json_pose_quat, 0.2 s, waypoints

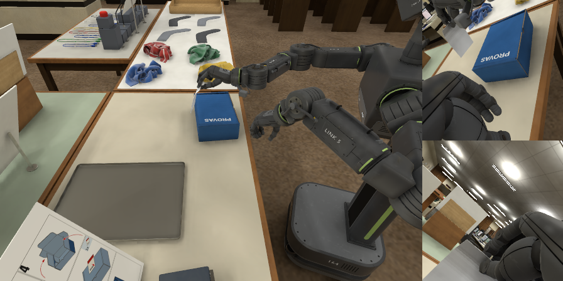R 693 158 218, 73 11 -67, 66 10 74, 0, tips 14 36 104, 20 44 105, 5 44 104, -9 36 47, -18 35 43. L 427 289 162, -3 -9 -100, -91 42 -1, 20, tips 13 -23 105, 18 -55 105, 3 -56 106, -10 -57 102, -23 -58 92. Base. Camera 398 902 642, 25 -72 -65, -94 -33 1
{"right": {"position": [0.693, 0.158, 0.218], "rotation": [0.263, 0.595, 0.694, 0.309], "gripper": 0.000, "thumb": [0.014, 0.036, 0.104], "index": [0.020, 0.044, 0.105], "middle": [0.005, 0.044, 0.104], "ring": [-0.009, 0.036, 0.047], "little": [-0.018, 0.035, 0.043]}, "left": {"position": [0.427, 0.289, 0.162], "rotation": [0.035, 0.538, -0.842, 0.028], "gripper": 0.020, "thumb": [0.013, -0.023, 0.105], "index": [0.018, -0.055, 0.105], "middle": [0.003, -0.056, 0.106], "ring": [-0.010, -0.057, 0.102], "little": [-0.023, -0.058, 0.092]}, "base": [0.000, 0.000, 0.000]}

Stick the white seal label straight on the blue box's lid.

{"right": {"rotation": [0.263, 0.596, 0.693, 0.310], "thumb": [0.015, 0.048, 0.100], "index": [0.017, 0.036, 0.101], "middle": [0.004, 0.039, 0.101], "ring": [-0.008, 0.036, 0.047]}, "left": {"position": [0.426, 0.290, 0.162], "rotation": [0.037, 0.539, -0.841, 0.030], "gripper": 0.019, "thumb": [0.012, -0.023, 0.105], "index": [0.018, -0.054, 0.105], "middle": [0.003, -0.055, 0.105]}, "base": [0.000, -0.001, -0.001]}
